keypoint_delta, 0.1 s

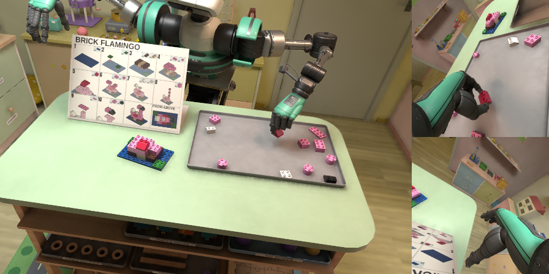R -454 393 965, 0 100 0, -29 0 -96, 96, tips 15 -12 123, 21 106 124, 4 106 125, -13 107 122, -28 104 102. L 297 635 844, 2 100 0, 75 -1 66, 15, tips 16 -25 124, 16 -65 125, 7 -44 66, -10 -40 59, -21 -40 53. Base. Camera 1499, 5 63 77, 100 -7 0

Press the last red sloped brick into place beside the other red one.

R499500499501500501501500501t500500500 L439497487485501495515500507t504469489i505530487m500500498r500499499l500500500 B500500500
